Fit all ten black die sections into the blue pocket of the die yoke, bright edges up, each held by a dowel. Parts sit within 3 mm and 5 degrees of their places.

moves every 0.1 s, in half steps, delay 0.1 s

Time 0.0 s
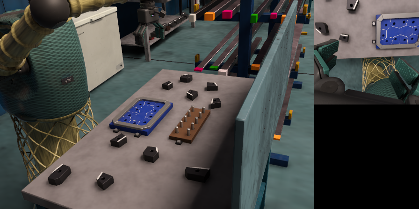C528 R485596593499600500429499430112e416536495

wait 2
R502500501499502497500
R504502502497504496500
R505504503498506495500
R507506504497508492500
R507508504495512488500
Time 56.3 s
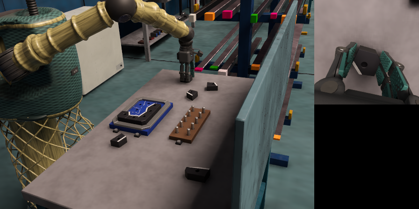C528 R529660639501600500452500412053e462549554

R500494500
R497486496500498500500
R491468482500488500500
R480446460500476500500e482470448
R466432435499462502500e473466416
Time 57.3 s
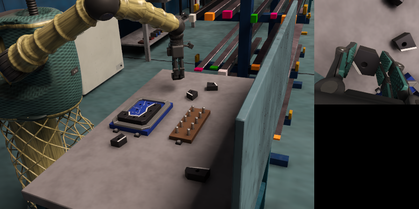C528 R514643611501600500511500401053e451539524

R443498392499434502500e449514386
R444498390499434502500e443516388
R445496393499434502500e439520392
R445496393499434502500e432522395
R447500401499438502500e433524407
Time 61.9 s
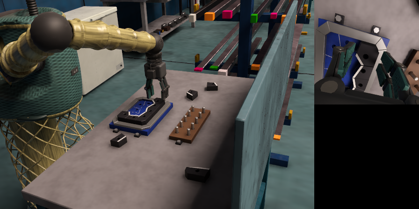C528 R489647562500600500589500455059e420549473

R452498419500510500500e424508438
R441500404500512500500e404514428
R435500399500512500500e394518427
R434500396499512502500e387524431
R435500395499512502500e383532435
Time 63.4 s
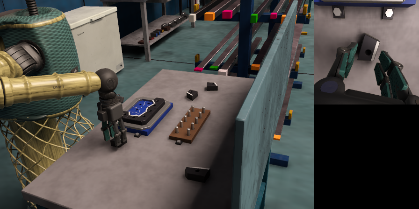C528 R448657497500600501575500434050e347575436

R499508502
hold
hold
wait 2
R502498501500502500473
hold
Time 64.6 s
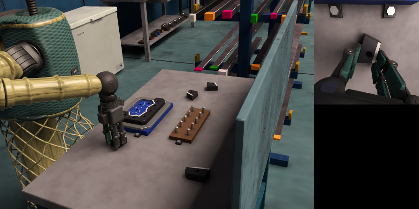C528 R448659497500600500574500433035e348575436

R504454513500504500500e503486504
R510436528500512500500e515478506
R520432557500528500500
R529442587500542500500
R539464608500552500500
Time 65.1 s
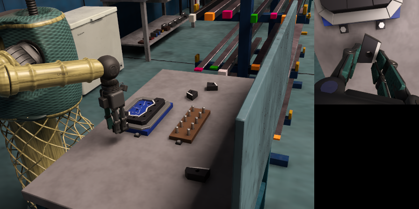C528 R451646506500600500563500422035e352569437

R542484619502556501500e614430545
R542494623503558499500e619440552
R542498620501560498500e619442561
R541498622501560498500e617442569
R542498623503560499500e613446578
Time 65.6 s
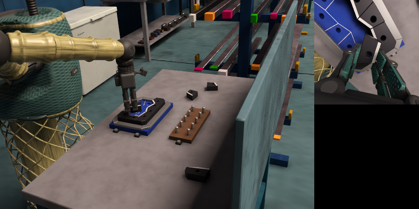C528 R463643538499600499513499401035e384550451

R543498621503560499500e607450584
R542498616501556498500e599458587
R533502598501548498500e580468580
R526506576502538496500e560478562
R516508544504522497500e534490535
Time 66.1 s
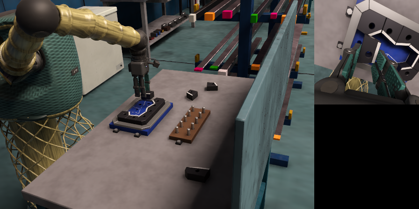C528 R473643568499600499463499407035e413537474

R507510517503510499500e516498517
R502506505e506502505
Re502502501
hold
hold
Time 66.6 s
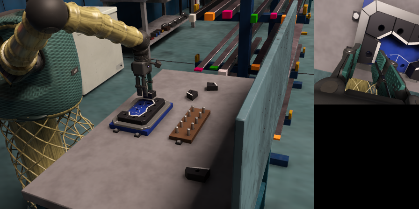C528 R475645572500600500456500410035e418536479

hold
R498500499498500499500
R498502499
R499504502
R499508502
R500508500
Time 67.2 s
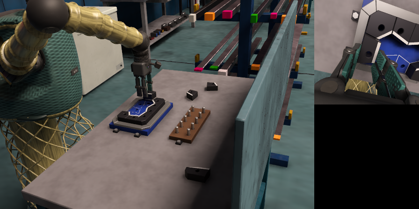C528 R475646572500600500456500410035e419536480

R500506500
R500506500
R499508502
R499508502
R500506500
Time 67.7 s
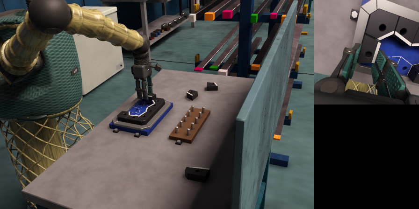C528 R475649572500600500456500410035e420536480

R500506500
R499506502
R499506502
R500506500e504510497
R500508500
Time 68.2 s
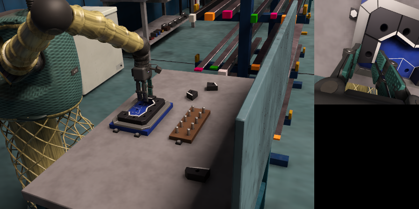C528 R475652572500600500456500410035e421537481

R500508500
R499504502
R499502502
hold
hold
R500498500
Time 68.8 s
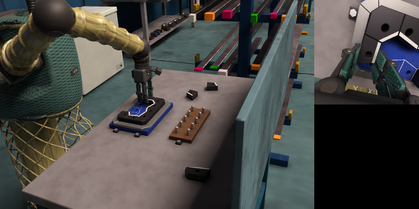C528 R475654572500600500456500410035e422539480

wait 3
R499500502500500500510
R499500502500500500507
hold
hold
R500496500
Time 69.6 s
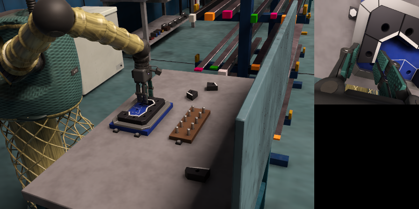C528 R475654572500600500456500410042e422539480

R500488500
R500478500
R502466501
R510464503500502500500e489488499
R526476507500506500500e505496507
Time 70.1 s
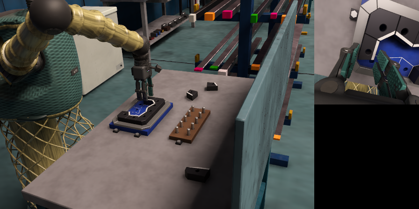C528 R475649572500600500456500410042e420536480

R550492512500514500522e525502522
R579500521500524500500e542506540
R603500526500530500500e554508553
R613500529500532500500e561512561
R618500529501534498500e560516562
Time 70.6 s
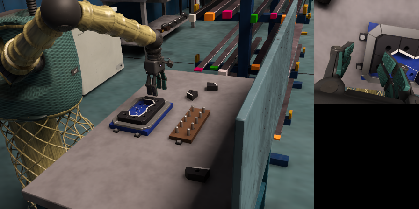C528 R492646576500600500441500419064e428537488

R620500528501534498500e559518564
R616504528499532497500e558522566
R608510526499530497500e555526564
R590522522499526497500e547532553
R560536515501518498500
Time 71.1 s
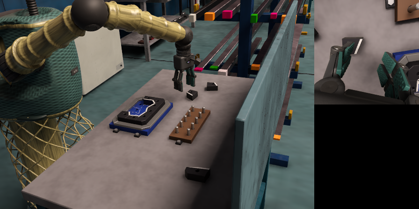C528 R524647584499600500419499441064e445543506

R532546508501510498500
R513546502
R503538499
R497524501
R499510502
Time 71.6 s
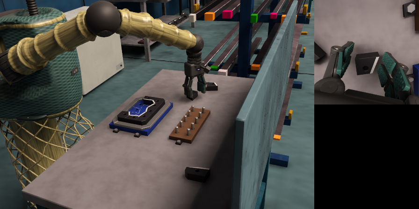C528 R533658585499600500414499449064e452550512

R500502500e502506496
Re500504496
hold
hold
R499500502500500500473
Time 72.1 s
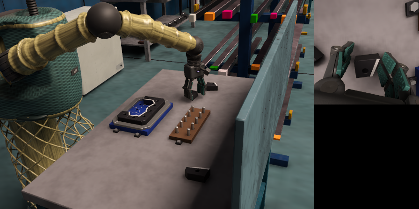C528 R533660585500600500414500449064e452551512

hold
hold
hold
R500496500
R498486499
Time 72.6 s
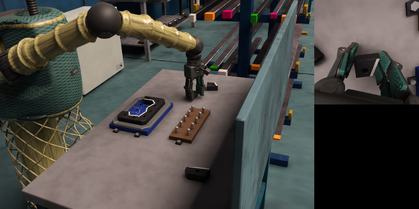C528 R533660586500600500414500449048e452551512

R489468495500492500500
R469444486500478500500e470472467
R446428474500462500500e454466445
R421432461500444500500e439468426
R402448454502432501500e432478413
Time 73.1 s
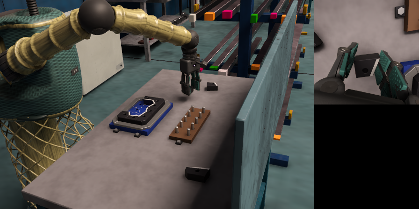C528 R526649582501600500424500435048e446545506

R395472450499426502500e432492409
R394490448499424502500e435506412
R394500448501424503500e431512415
R393498450501424503500e429516419
R393496450499424502500e426518421
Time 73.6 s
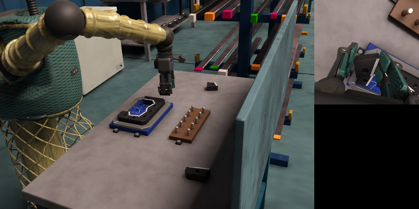C528 R498643569501600500483501401048e426543481

R393498450498424504500e424522425
R395498450498424504500e420524428
R402500454499430502500e421524435
R416504461499440502500e431524446
R439508471499456502500
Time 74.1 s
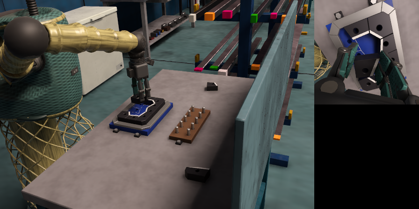C528 R470643556501600501551500414048e404549461

R465512484499476502500
R485512494499490502500
hold
hold
R500496500499500502500
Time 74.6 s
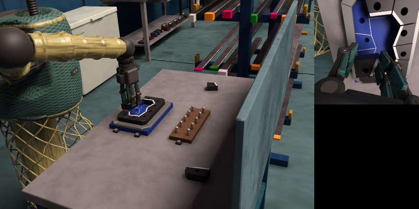C528 R461645551501600501569500428048e397553455

hold
hold
R499498502
R499500502
R501504503
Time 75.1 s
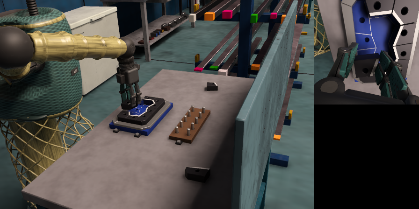C528 R461645551500600501569500428048e397552455

R501506503497498501500
R500506500
R500506500500500500500
R499508502
R499508502
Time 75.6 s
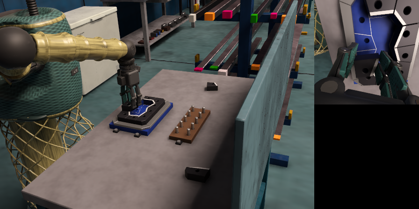C528 R461648551500600500570500428048e398553456

R499508502
R499506502
R500506500
R500508500e505510498
R499508502
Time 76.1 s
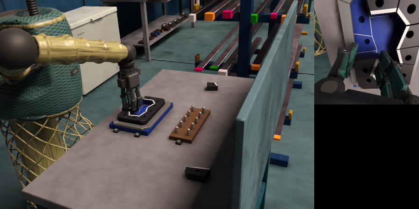C528 R461651551500600500570500428048e399554456

R499508502
R499506502
R500506500
R500506500
R500504500
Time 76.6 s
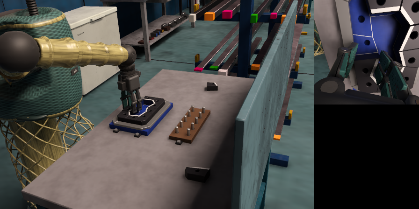C528 R461654552500600500570500428048e400556455

hold
R499500502
hold
hold
R500498500
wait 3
R499500502500500500510
R499500502500500500506
hold
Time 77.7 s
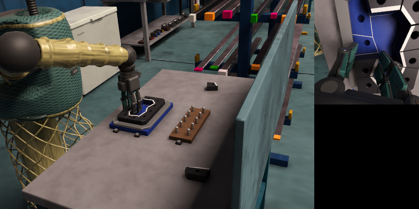C528 R461654552500600500569500428050e400556455

hold
R500496500
R500488500
R502480501
R502466501
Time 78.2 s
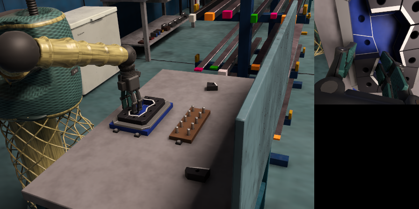C528 R461653551500600500570500428054e400555455

R504460493
R513474471500498500500e475502487
R525490448500494500532e471518478
R542500418500492500500e463526472
R553500397500492500500e457528471
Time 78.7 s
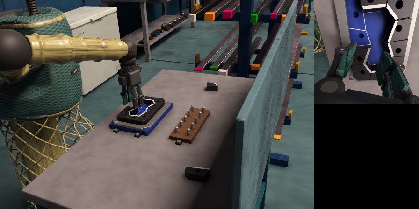C528 R464646545500600500571500430054e394554453

R556500387498490499500e461528475
R557500385498490499500e466526478
R560500384498490499500e473524482
R560500384498490499500e480522485
R560500384498490499500e489520490
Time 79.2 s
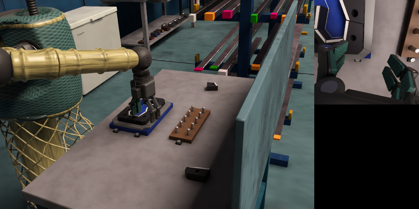C528 R479646515500600501577501437086e384562446

R560498384498490499500e496512495
R560498384498490499500e504514497
R560500384498490499500e512516499
R560500384498490499500e517512502
R560498384498490499500e524512506
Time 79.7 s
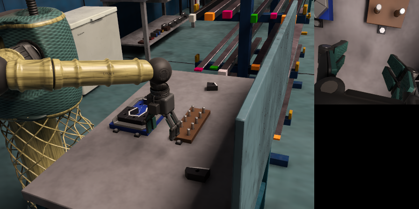C528 R495646482499600501583501445086e383567444

R559500386496490498500e529512508
R559502389496490498500e537512512
R556506396498490499500e540512514
R549516408498492499500e540518514
R535532437496494498500e531522509
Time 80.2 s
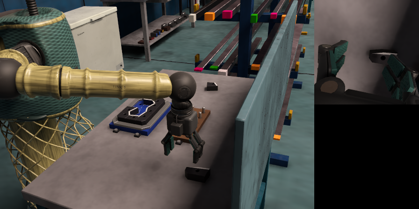C528 R511647451499600502588502453086e392571447

R520546465e522524505
R508548488
R503544499
R501528503
R501514503
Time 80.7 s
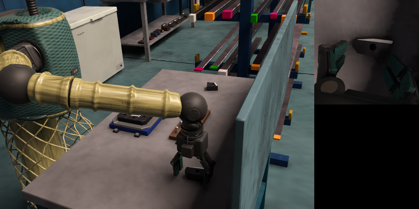C528 R516658441499600500589501455086e398576448

hold
hold
hold
hold
R499500502500498500473
hold
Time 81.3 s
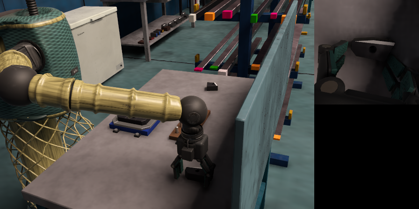C528 R516660441500600500589500455086e399577448

hold
hold
R501496503
R499488506500502500500
R495476513500506500500
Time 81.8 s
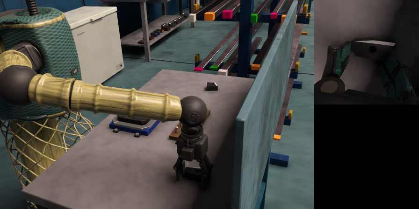C528 R516660441500600500590500456070e399577448

R486452536501512498500
R475432561501520498500e466468492
R465424590500530500500e463464492
R458436609502538501500e465466493
R454462616502540501500
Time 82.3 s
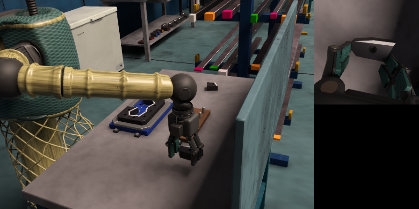C528 R510647457500600499579499439070e392570447

R454482616503540499500
R456492617503540499500e484478501
R455494618502542501500e492484503
R453496618502542501500
R453496618503540499500
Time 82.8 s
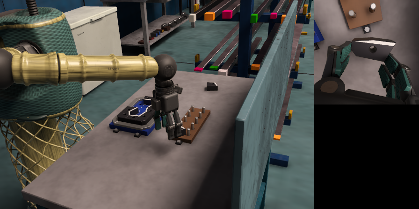C528 R497644488500600499550499413070e387563447

R453494618503540499500e510476512
R455494618502540501500e518480514
R455496618502540501500
R453498618501542498500
R452496619501542498500e532466530
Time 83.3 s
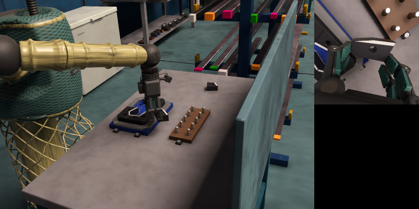C528 R484644520500600499513499401070e390556451

R454494620503540499500e539468534
R455496618503540499500e544464541
R454496616502540501500e550460548
R453496618502540501500e553458554
R455496614501540498500e555458560
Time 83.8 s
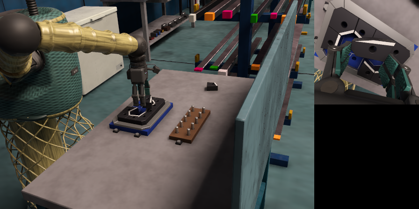C528 R471644552500600499475499403070e402545461

R461502602501536498500e551464558
R469506583503528499500
R481508551502518501500
R490508524
R495504509501504498500
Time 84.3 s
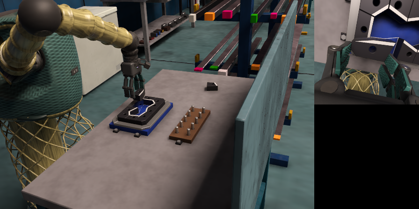C528 R463646573500600499451499413070e414536475

R498500504501502498500
R501496503
hold
hold
hold
hold
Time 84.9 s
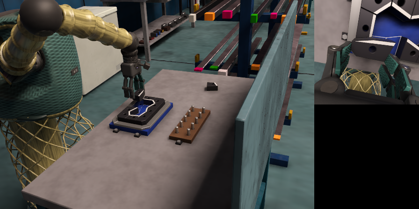C528 R463646573500600500450500414070e415536476

R497500501
R497504501
R499506502
R500506500
R500506500
R499506502e507510499
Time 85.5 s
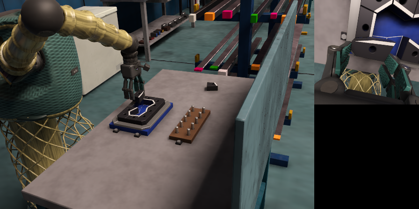C528 R463648573500600500450500414070e416537476

R499506502e505510498
R500506500e504504502
R500506500
R500506500
R499506502
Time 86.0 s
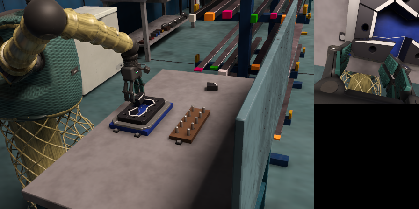C528 R463651573500600500450500414070e417539476

R499506502
R499506502
R500506500
R500506500
R500506500
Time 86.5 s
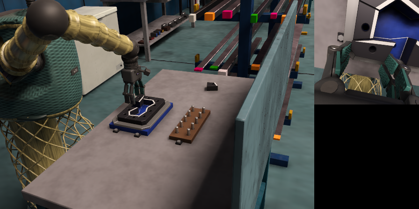C528 R463654574500600500450500413070e419540476

hold
R500500500
hold
hold
R499502502500500500510
